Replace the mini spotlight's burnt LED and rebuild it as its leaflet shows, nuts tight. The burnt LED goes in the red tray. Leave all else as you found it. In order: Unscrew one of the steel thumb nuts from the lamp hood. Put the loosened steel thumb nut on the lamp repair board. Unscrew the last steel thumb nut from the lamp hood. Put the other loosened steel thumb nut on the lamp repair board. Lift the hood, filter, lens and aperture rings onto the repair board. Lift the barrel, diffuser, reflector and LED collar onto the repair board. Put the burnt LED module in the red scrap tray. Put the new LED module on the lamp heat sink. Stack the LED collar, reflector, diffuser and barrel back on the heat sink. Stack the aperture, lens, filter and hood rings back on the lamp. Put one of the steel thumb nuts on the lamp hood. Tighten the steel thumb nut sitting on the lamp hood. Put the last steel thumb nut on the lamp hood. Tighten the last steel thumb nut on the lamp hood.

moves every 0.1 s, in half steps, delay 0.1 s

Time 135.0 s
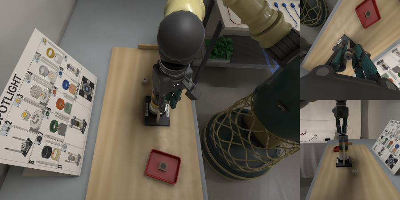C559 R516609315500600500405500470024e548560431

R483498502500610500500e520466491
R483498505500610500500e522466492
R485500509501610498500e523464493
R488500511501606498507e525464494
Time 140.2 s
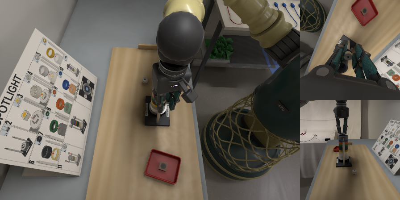C559 R515609315500600500402500482024e548559431

R483498505501610498500e520466491
R484498507500608500500e522466495
R487498510500608500500e525466497
R491498511502588501507e521470496
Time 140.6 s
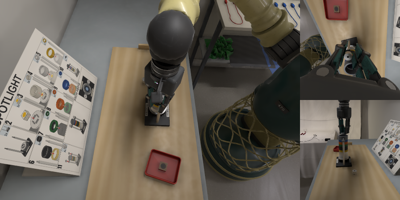C559 R511609316500600499421501561024e552552430

R496498505503544500500
R501498498500492500510
R507498491500436500506e486520502
R513500487502402501500e477532500
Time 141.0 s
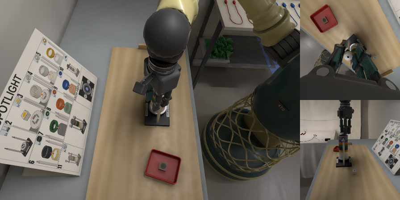C559 R510609317500600500446500584034e555549429

R514502488500392500500e476536501
R519500492500390500500e478534505
R521498496499390502500e480534509
R518500499499392502500e481534511
